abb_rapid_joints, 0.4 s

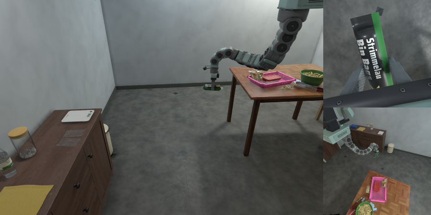R joints 12 7 31 22 62 -37 -7, 496 -297 891, 0 0 -100, -10 -99 0, 49. Torso joints 391. Base. Camera 717 1397 1659, 12 -86 -50, -99 -12 -5
MoveAbsJ [11.8,7.0,31.2,22.3,62.0,-37.0,-6.8], vmax, fine, tool0;
g_MoveTo 49.4;
Set_torso [390.9];
Set_base [0.0,0.0,0.0];

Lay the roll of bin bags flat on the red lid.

MoveAbsJ [11.8,7.1,31.1,22.3,62.0,-37.0,-6.7], vmax, fine, tool0;
g_MoveTo 42.0;
Set_base [-96.6,-20.4,-3.4];
